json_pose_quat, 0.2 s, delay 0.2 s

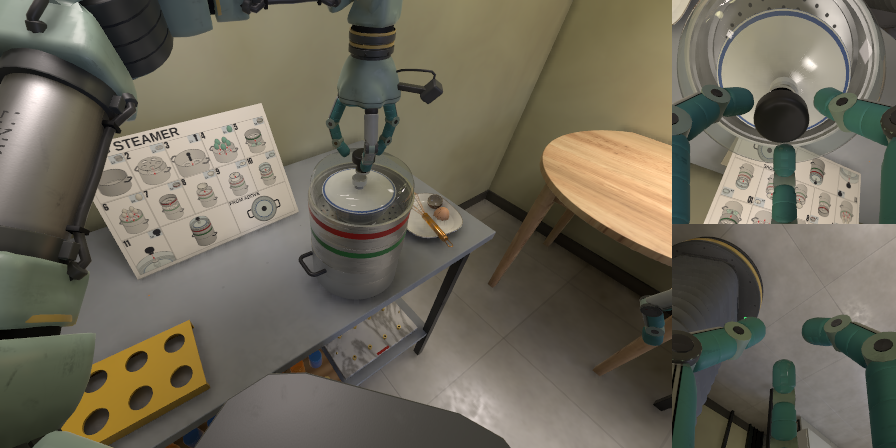R 349 -345 217, 0 0 -100, -36 -93 0, 30, tips 0 -23 146, 20 12 146, -20 12 146. L 543 80 308, 0 0 -100, -95 -31 0, 48, tips 0 32 146, 28 -16 146, -28 -16 147. Base. Head 14 44. Camera 105 18 569, 69 17 -70, 24 -97 0
{"right": {"position": [0.349, -0.345, 0.217], "rotation": [0.002, 0.983, -0.182, -0.001], "gripper": 0.030, "thumb": [0.000, -0.023, 0.146], "index": [0.020, 0.012, 0.146], "middle": [-0.020, 0.012, 0.146]}, "left": {"position": [0.543, 0.080, 0.308], "rotation": [0.001, -0.810, 0.587, 0.002], "gripper": 0.048, "thumb": [0.000, 0.032, 0.146], "index": [0.028, -0.016, 0.146], "middle": [-0.028, -0.016, 0.147]}, "base": [0.000, 0.000, 0.000], "head": [0.243, 0.769]}

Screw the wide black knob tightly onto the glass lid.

{"right": {"position": [0.350, -0.346, 0.217], "thumb": [0.000, -0.024, 0.146], "middle": [-0.020, 0.012, 0.147]}, "left": {"position": [0.544, 0.080, 0.308], "rotation": [0.000, -0.987, 0.161, 0.004]}}
